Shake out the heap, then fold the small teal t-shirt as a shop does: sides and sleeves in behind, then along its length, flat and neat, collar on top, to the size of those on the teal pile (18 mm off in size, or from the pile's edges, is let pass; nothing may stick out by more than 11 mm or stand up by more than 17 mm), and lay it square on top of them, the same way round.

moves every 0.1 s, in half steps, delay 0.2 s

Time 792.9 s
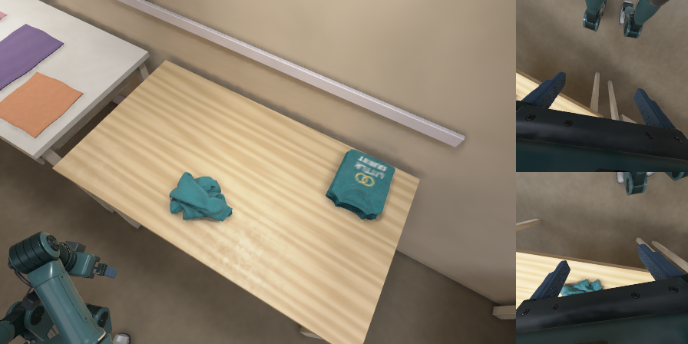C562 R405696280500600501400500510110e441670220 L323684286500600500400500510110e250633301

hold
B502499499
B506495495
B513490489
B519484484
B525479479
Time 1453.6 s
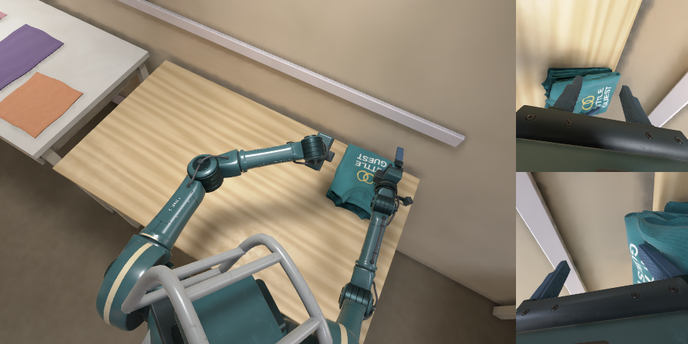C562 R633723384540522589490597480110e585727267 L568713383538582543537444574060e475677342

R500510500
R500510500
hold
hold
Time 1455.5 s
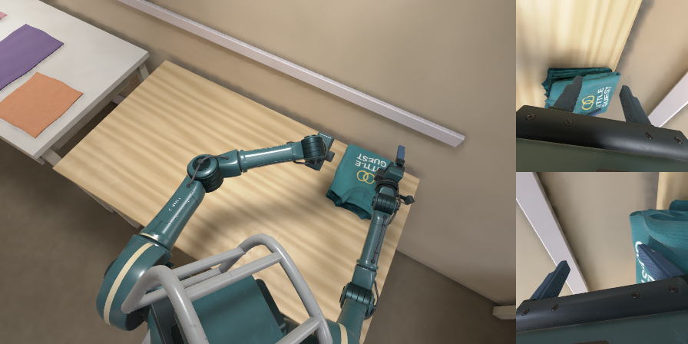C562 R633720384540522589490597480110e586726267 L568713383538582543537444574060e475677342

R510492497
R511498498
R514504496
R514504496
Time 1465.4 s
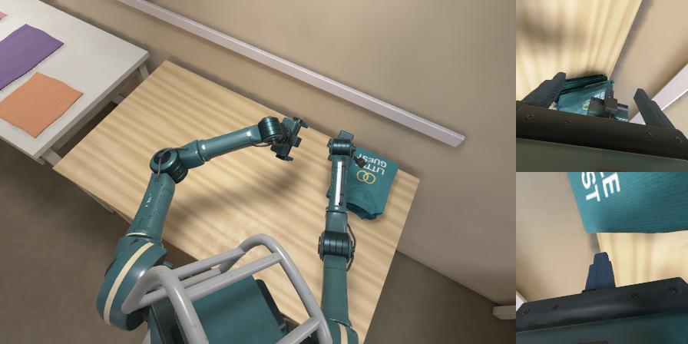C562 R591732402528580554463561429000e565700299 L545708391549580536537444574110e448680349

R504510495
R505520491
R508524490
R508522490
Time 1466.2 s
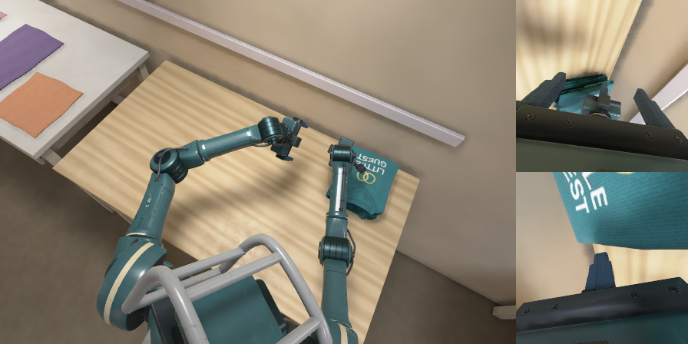C562 R593738399528580554463561429000e566705297 L545708391549580536537444574110e448680349

R501512498
R503510499
R504508499
R505506498
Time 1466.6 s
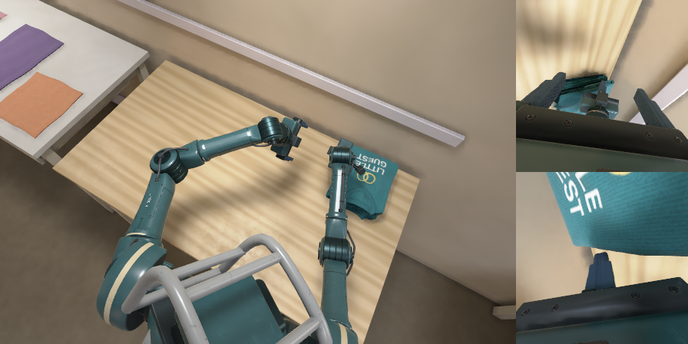C562 R593740399528580554463561429000e566705296 L545708391549580536537444574110e448680349

R506502496
R506502496
R508502496
R508502496
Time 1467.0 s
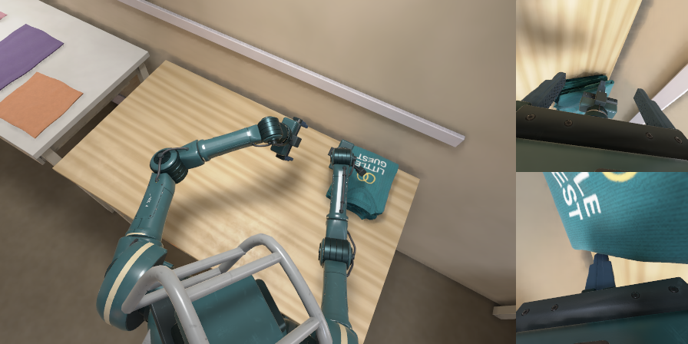C562 R594741399528580554463561429000e567706296 L545708391549580536537444574110e448680349

R505502498
R505504498
R505502498
R506502496
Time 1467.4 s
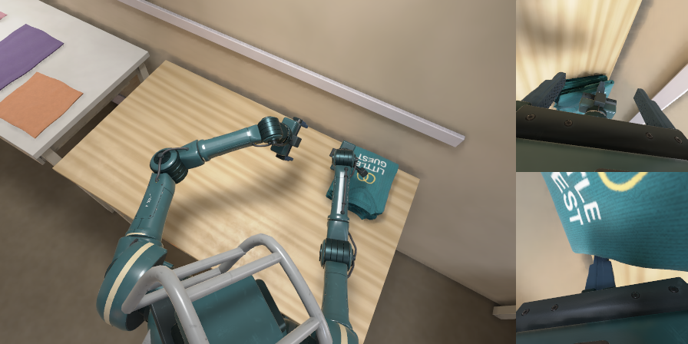C562 R595742398528580554463561429000e568707295 L545708391549580536537444574110e448680349

R505502498
R507504498
R507502498
R506502496
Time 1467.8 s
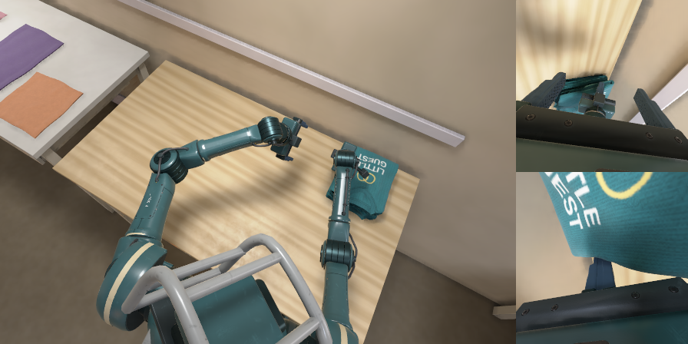C562 R597742397528580554463561429000e568707295 L545708391549580536537444574110e448680349

R506502496
R508502496
R508502496
R508502496
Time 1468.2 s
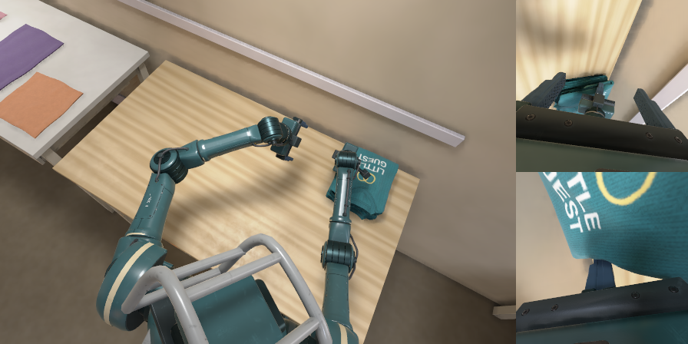C562 R598742397528580554463561429000e569708294 L545708391549580536537444574110e448680349

R505502498
R505504498
hold
hold
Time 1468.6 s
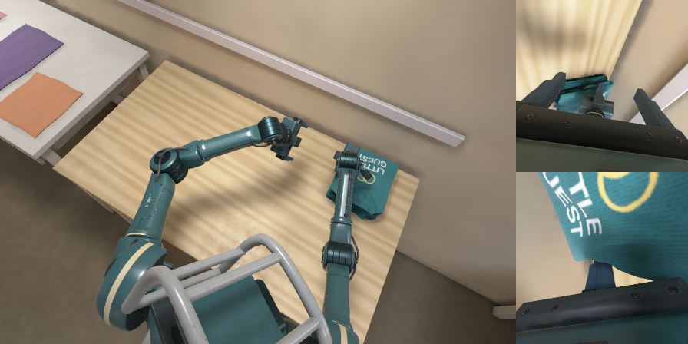C562 R599742396528579554463561429000e569708294 L545708391549580536537444574110e448680349

hold
R504502499
R505502498
R506502496
R505502498
R505502498
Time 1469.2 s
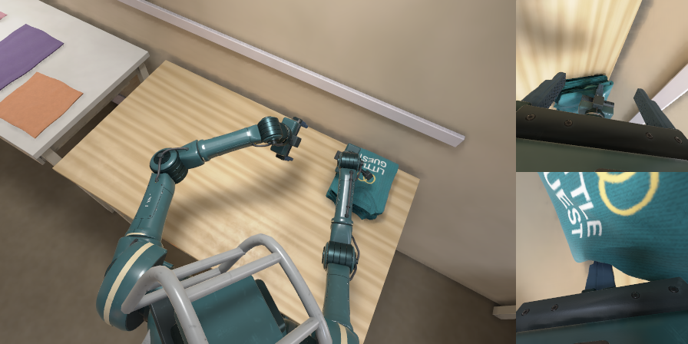C562 R600742396528579554463561429000e570709293 L545708391549580536537444574110e448680349

hold
R503502499
hold
hold
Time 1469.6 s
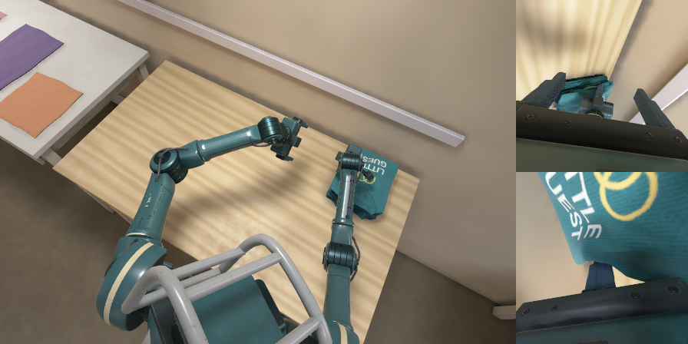C562 R600742395528580554464561429000e570709293 L545708391549580536537444574110e448680349

hold
R499500502
R497496501
R497494501
R497492503
R494490504
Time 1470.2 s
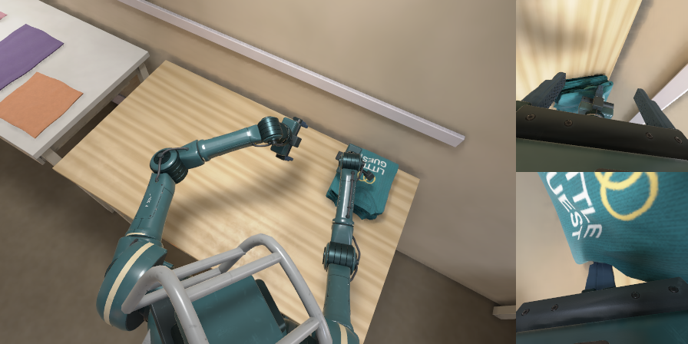C562 R600742395528580554463560429000e570709293 L545708391549580536537444574110e448680349

R490492505
R490492505
R490492505
R490492505
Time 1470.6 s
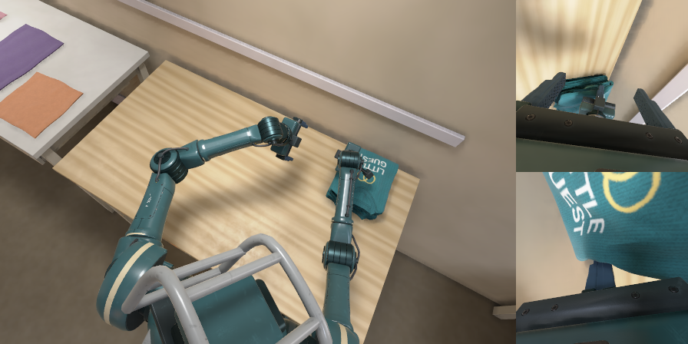C562 R598740396528580554463560429000e569708294 L545708391549580536537444574110e448680349

R490494505
R490494503
R490494503
R490494505
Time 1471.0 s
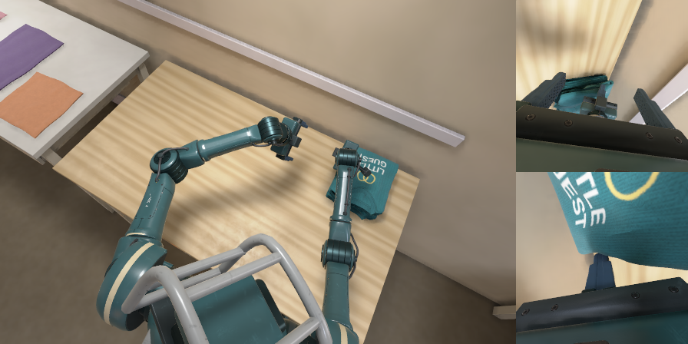C562 R596739397528580554463561429000e568707295 L545708391549580536537444574110e448680349

R490492505
R485486505
R483478505
R483474505
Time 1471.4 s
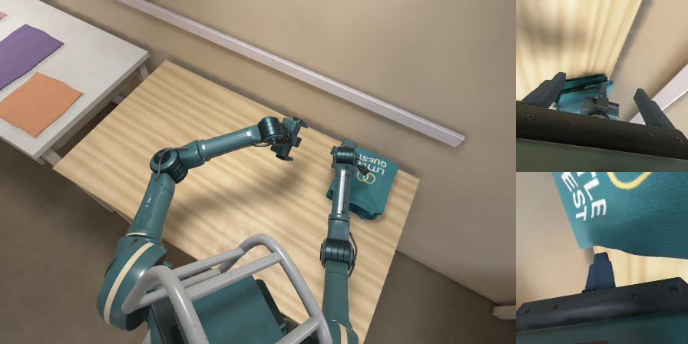C562 R594737398528580554463561429000e567706296 L545708391549580536537444574110e448680349

R485472501
R488470485503500499500
R492470469505500498500
R495470460505500498500
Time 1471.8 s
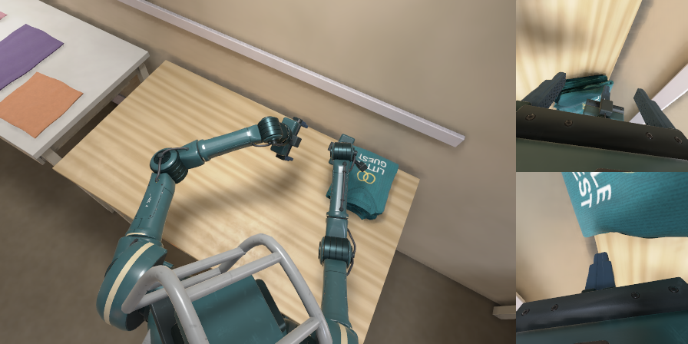C562 R591731397528579554464561430000e566706296 L545708391549580536537444574110e448680349

R496470458506500496500
R496470458508500496500
R496472463508500496500
R498482476
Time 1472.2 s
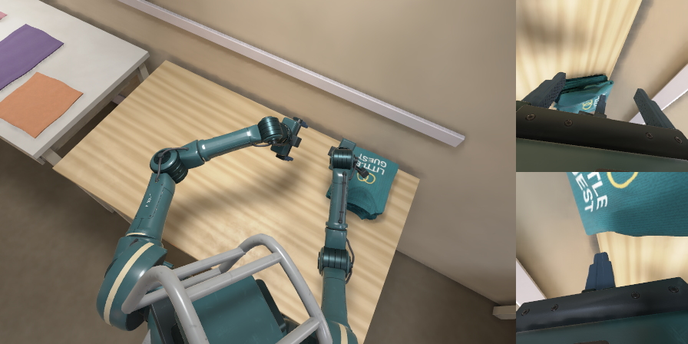C562 R589724389530575558465566433000e567715290 L545708391549580536537444574110e448680349

hold
hold
hold
R514494507513500494540
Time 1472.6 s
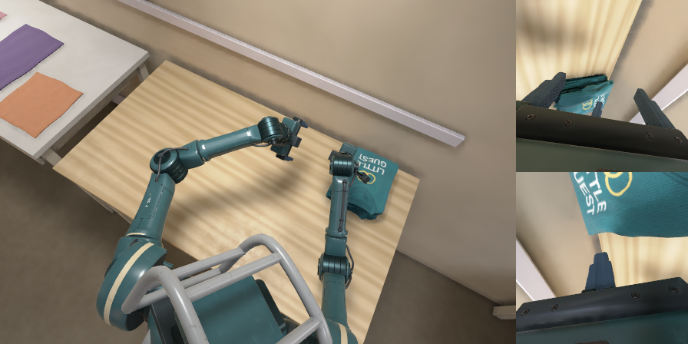C562 R589722386531574560466567434000e568718288 L545708391549580536537444574110e448680349

R528490512525500490540e504524478
R534490512530498487540
R534488512531498485540
R534486512531498485540
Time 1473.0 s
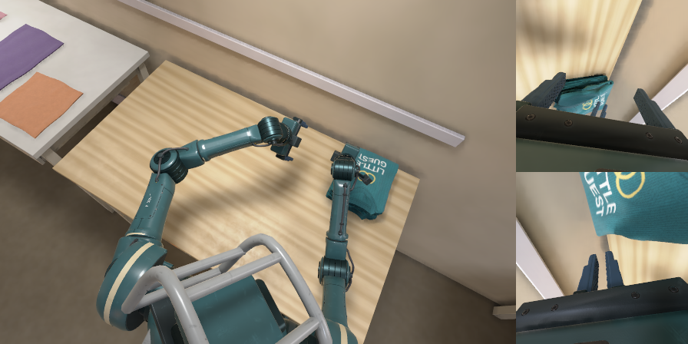C562 R593720388535563570471578444022e569721284 L545708391549580536537444574110e448680349

R532486511530498487540
R532486511530498487540
R532486511531498485540
R532486511529498485540
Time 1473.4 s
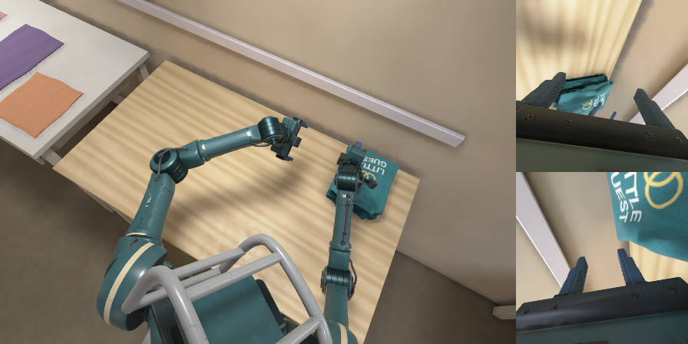C562 R600717390539542582480591463058e572726278 L545708391549580536537444574110e448680349

R530490511526498486540
R522498510518498491534
R513506511
R511510512
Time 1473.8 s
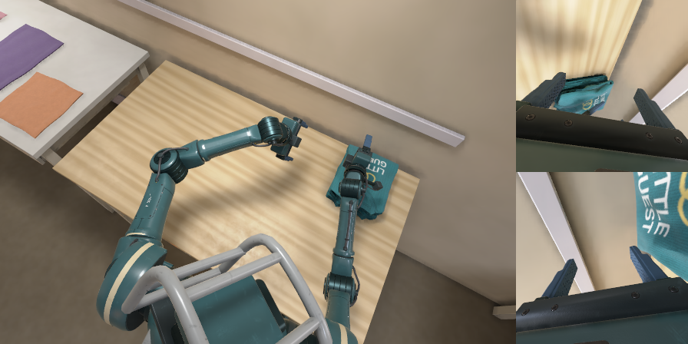C562 R606715393540523589489597480094e574728275 L545708391549580536537444574110e448680349

R510512514
R510512514
R508510513
R506510508
